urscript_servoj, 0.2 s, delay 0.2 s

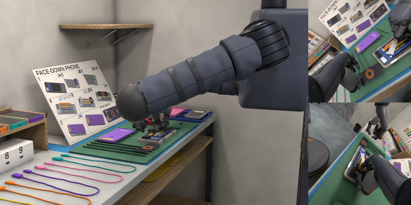R joints 15 49 -19 105 84 -79 -58, 432 -244 872, 1 3 -100, 13 99 3, 2, tips 18 34 105, 18 60 107, 6 44 75, -10 40 66, -21 39 60. L joints 65 21 -91 119 26 -89 85, 436 -27 914, 4 -1 -100, -98 22 -4, 4, tips 17 -33 106, 18 -61 108, 7 -43 74, -10 -40 66, -22 -39 59. Torso joints 730. Base. Camera 54 1215 1291, 27 -94 -20, -96 -27 0
servoj([0.2646, 0.8525, -0.3367, 1.8387, 1.4705, -1.3750, -1.0155]) # right
rq_move(249) # right
set_thumb([0.018, 0.034, 0.105]) # right
set_index([0.018, 0.060, 0.107]) # right
set_middle([0.006, 0.044, 0.075]) # right
set_ring([-0.010, 0.040, 0.066]) # right
set_little([-0.021, 0.039, 0.060]) # right
servoj([1.1325, 0.3583, -1.5830, 2.0769, 0.4505, -1.5581, 1.4781]) # left
rq_move(245) # left
set_thumb([0.017, -0.033, 0.106]) # left
set_index([0.018, -0.061, 0.108]) # left
set_middle([0.007, -0.043, 0.074]) # left
set_ring([-0.010, -0.040, 0.066]) # left
set_little([-0.022, -0.039, 0.059]) # left
set_torso([0.730])
set_base([0.000, 0.000, 0.0000])

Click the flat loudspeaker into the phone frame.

servoj([0.2545, 0.8429, -0.3458, 1.8180, 1.4605, -1.3621, -1.0340]) # right
rq_move(234) # right
set_thumb([0.018, 0.031, 0.109]) # right
set_index([0.017, 0.064, 0.110]) # right
set_middle([0.006, 0.044, 0.074]) # right
set_little([-0.021, 0.040, 0.060]) # right
servoj([1.1339, 0.3569, -1.5810, 2.0704, 0.4549, -1.5545, 1.4743]) # left
rq_move(244) # left
set_index([0.018, -0.060, 0.108]) # left
set_little([-0.021, -0.039, 0.059]) # left
set_base([0.000, 0.000, -0.0002])
